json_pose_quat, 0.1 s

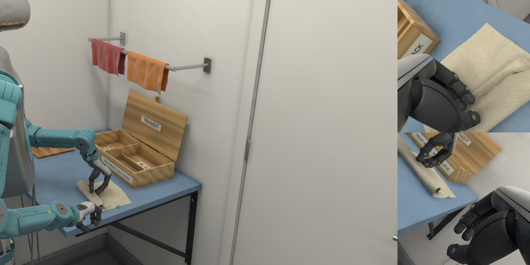R 296 -173 837, 35 22 -91, 77 49 41, 17, tips 15 31 124, 21 63 125, 4 63 125. L 386 64 829, -32 -4 -95, -94 -11 32, 11, tips 15 -31 124, 21 -57 125, 4 -58 125. Base. Camera -52 -1382 1675, 49 80 -36, 87 -49 9
{"right": {"position": [0.296, -0.173, 0.837], "rotation": [0.101, 0.470, 0.858, 0.184], "gripper": 0.017, "thumb": [0.015, 0.031, 0.124], "index": [0.021, 0.063, 0.125], "middle": [0.004, 0.063, 0.125]}, "left": {"position": [0.386, 0.064, 0.829], "rotation": [0.120, 0.736, -0.657, -0.107], "gripper": 0.011, "thumb": [0.015, -0.031, 0.124], "index": [0.021, -0.057, 0.125], "middle": [0.004, -0.058, 0.125]}, "base": [0.000, 0.000, 0.000]}

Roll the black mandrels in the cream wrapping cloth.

{"right": {"gripper": 0.018, "thumb": [0.015, 0.030, 0.124], "index": [0.021, 0.064, 0.125]}, "left": {"position": [0.386, 0.065, 0.833], "gripper": 0.015, "thumb": [0.015, -0.030, 0.124], "index": [0.021, -0.064, 0.125], "middle": [0.004, -0.064, 0.125]}, "base": [0.000, 0.000, -0.001]}
